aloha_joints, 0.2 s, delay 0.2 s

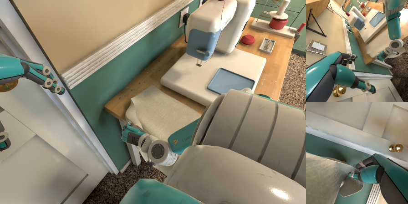R joints -3 55 -53 108 -63 -54 58, 286 -221 791, 61 -56 -56, 76 61 22, 0, tips 10 23 84, 14 33 83, 2 31 84, -8 28 81, -18 30 72. L joints 93 12 -53 115 87 -91 26, 247 -67 1109, 0 0 -100, -26 97 0, 63, tips 10 8 81, 14 -69 82, 3 -70 83, -8 -70 80, -19 -69 68. Torso joints 372. Head -55 52. Camera 80 -63 1255, 35 -50 -79, -82 -57 0
[1.618, 0.216, -0.928, 2.002, 1.520, -1.583, 0.450, 1.00, 0.010, 0.008, 0.081, 0.014, -0.069, 0.082, 0.003, -0.070, 0.083, -0.008, -0.070, 0.080, -0.019, -0.069, 0.068, -0.061, 0.957, -0.922, 1.889, -1.102, -0.949, 1.016, 0.00, 0.010, 0.023, 0.084, 0.014, 0.033, 0.083, 0.002, 0.031, 0.084, -0.008, 0.028, 0.081, -0.018, 0.030, 0.072, 0.372, -0.960, 0.908]

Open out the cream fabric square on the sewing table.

[1.618, 0.216, -0.928, 2.002, 1.520, -1.584, 0.450, 1.00, 0.010, 0.008, 0.081, 0.014, -0.069, 0.082, 0.003, -0.070, 0.083, -0.008, -0.070, 0.080, -0.019, -0.069, 0.068, 0.092, 0.996, -0.975, 1.967, -0.699, -0.898, 0.522, 0.00, 0.010, 0.034, 0.080, 0.013, 0.028, 0.080, 0.003, 0.027, 0.082, -0.008, 0.029, 0.080, -0.018, 0.030, 0.072, 0.372, -0.962, 0.905]
